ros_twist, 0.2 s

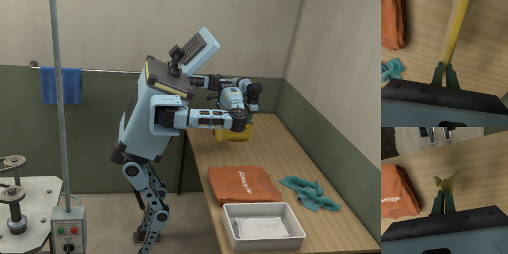R 379 13 1048, 1 -1 -100, -5 100 -1, 5. L 555 13 1048, 1 -1 -100, -2 100 -1, 10. Base. Camera -158 -1782 1981, 18 86 -47, 98 -14 11

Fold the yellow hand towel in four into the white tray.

right_twist: {linear: {x: 0.000, y: 0.000, z: 0.000}, angular: {x: 0.00, y: 0.00, z: 0.00}}
right_gripper: {position: 0.000}
left_twist: {linear: {x: 0.000, y: 0.000, z: 0.000}, angular: {x: 0.00, y: 0.00, z: 0.00}}
left_gripper: {position: 0.007}
cmd_vel: {linear: {x: 0.000, y: 0.000}, angular: {z: 0.00}}
